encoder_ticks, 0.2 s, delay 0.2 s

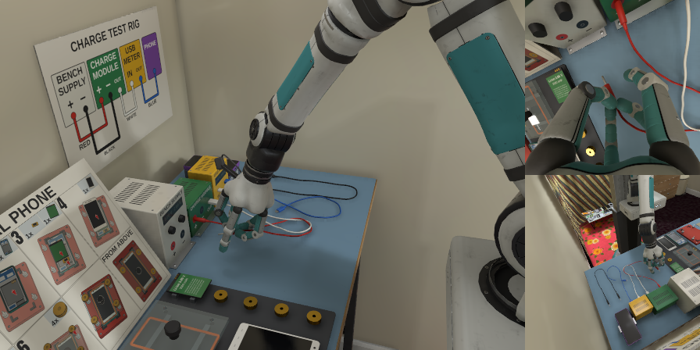R joints 25 27 115 34 24 112, 601 -182 68, 34 8 -94, -91 -21 -35, 2, tips 0 -2 129, 39 -13 153, 9 9 132, -9 7 133, -43 -14 157. Torso joints 647. Base. Camera 272 520 647, 30 -81 -50, -94 -33 -4
2335,2359,3357,2435,2319,3322,2,0,-2,129,39,-13,153,9,9,132,-9,7,133,-43,-14,157,647,0,0,2048

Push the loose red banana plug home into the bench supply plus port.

2322,2354,3356,2424,2320,3345,0,0,1,126,17,-5,146,3,4,126,0,0,126,-29,-10,154,647,0,0,2048
